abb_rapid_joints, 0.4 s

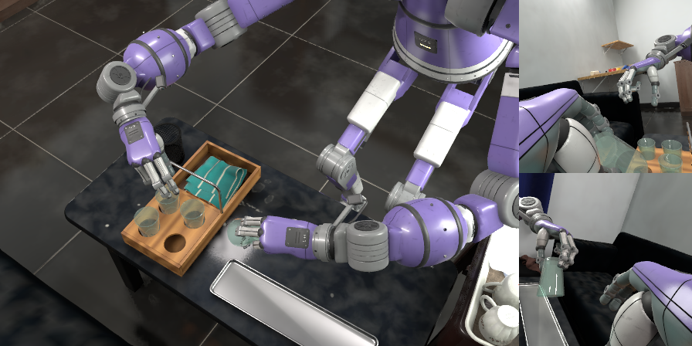R joints 73 44 -20 68 103 -73 -53, 594 -260 695, -2 46 -89, 63 70 34, 62, tips 15 8 124, 24 85 125, 7 85 126, -10 40 66. L joints 69 22 -39 85 88 -42 -29, 572 -52 679, -4 -65 -76, -63 60 -49, 38, tips 15 -20 124, 24 -73 125, 6 -74 125, -10 -42 56. Torso joints 230. Base. Camera 958 252 1485, -49 -38 -79, -61 79 0
T_ROB_R: MoveAbsJ [72.6,43.7,-20.1,67.9,103.4,-73.0,-52.8], vmax, fine, tool0;
T_ROB_R: g_MoveTo 61.7;
T_ROB_R: Set_thumb [15.1,8.3,124.4];
T_ROB_R: Set_index [24.2,84.7,125.3];
T_ROB_R: Set_middle [6.7,85.3,125.8];
T_ROB_R: Set_ring [-10.0,40.4,65.7];
T_ROB_L: MoveAbsJ [69.4,21.8,-39.4,84.7,88.3,-42.5,-29.1], vmax, fine, tool0;
T_ROB_L: g_MoveTo 38.1;
T_ROB_L: Set_thumb [14.7,-20.2,124.2];
T_ROB_L: Set_index [23.9,-72.9,125.4];
T_ROB_L: Set_middle [6.5,-73.7,125.4];
T_ROB_L: Set_ring [-9.9,-42.4,55.6];
Set_torso [230.4];
Set_base [0.0,0.0,0.0];

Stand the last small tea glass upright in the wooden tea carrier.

T_ROB_R: MoveAbsJ [62.7,35.3,-9.0,65.1,121.3,-75.2,-54.6], vmax, fine, tool0;
T_ROB_R: g_MoveTo 62.0;
T_ROB_R: Set_thumb [15.2,8.4,124.4];
T_ROB_R: Set_index [24.2,84.8,125.3];
T_ROB_R: Set_middle [6.7,85.4,125.8];
T_ROB_R: Set_ring [-10.0,40.3,65.6];
T_ROB_L: MoveAbsJ [55.9,14.6,-21.3,80.3,116.9,-49.2,-52.9], vmax, fine, tool0;
T_ROB_L: g_MoveTo 23.2;
T_ROB_L: Set_thumb [16.1,-37.3,120.3];
T_ROB_L: Set_index [22.9,-64.9,123.8];
T_ROB_L: Set_middle [6.3,-64.8,123.1];
T_ROB_L: Set_ring [-9.9,-42.4,55.5];
Set_base [0.0,-0.1,0.0];
